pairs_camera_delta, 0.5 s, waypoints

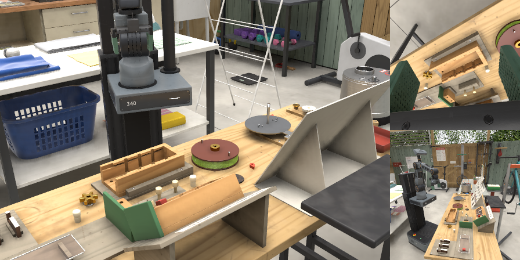R -190 -253 1314, 2 91 41, 96 -14 26, 94. Base. Camera 630, -2 -91 -41

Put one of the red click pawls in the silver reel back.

base forward=+25 left=+0 turn_left=+0.9
